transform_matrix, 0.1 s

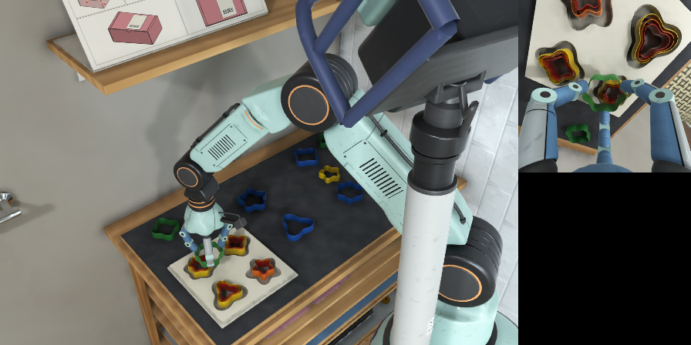R 480 206 934, -1 -1 -100, 0 100 -1, 55, tips 0 -35 146, 30 17 147, -31 18 147. Base. Camera -254 628 1823, 62 -49 -62, -64 -77 -3
matrix: -1.000 -0.005 -0.009 0.480 -0.005 1.000 -0.008 0.206 0.009 -0.008 -1.000 0.934; gripper: 0.055; thumb: 0.000 -0.035 0.146; index: 0.030 0.017 0.147; middle: -0.031 0.018 0.147
base: 0.000 0.000 0.000

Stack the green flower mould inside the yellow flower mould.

matrix: -1.000 -0.005 -0.005 0.488 -0.005 1.000 -0.002 0.227 0.005 -0.002 -1.000 0.930; gripper: 0.040; thumb: 0.000 -0.032 0.146; index: 0.025 0.015 0.145; middle: -0.027 0.015 0.146
